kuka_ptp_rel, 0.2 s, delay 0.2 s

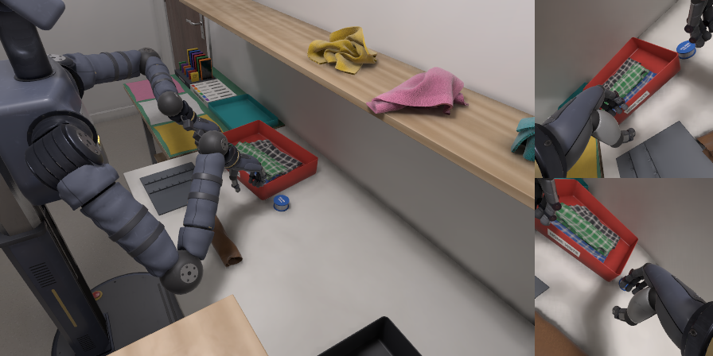R joints 26 31 -31 127 27 -94 32, 480 -145 920, 1 1 -100, 97 24 1, 39, tips 15 19 124, 21 74 125, 4 74 125, -13 74 121, -27 76 110. L joints 79 33 -95 127 39 -91 97, 450 66 922, 1 0 -100, -100 -1 -1, 39, tips 15 -19 124, 21 -74 125, 4 -74 125, -12 -75 121, -27 -76 109. Torso joints 696. Base. Camera 154 -889 1588, 37 69 -62, 89 -47 1

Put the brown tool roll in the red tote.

R: PTP_REL {A1 -7.36, A2 5.69, A3 5.25, A4 3.96, A5 2.19, A6 3.34, A7 0.37}
R: GRIP(39.5)
L: PTP_REL {A1 -1.81, A2 -5.26, A3 -0.70, A4 -0.26, A5 -1.07, A6 -3.34, A7 2.64}
L: GRIP(39.6)
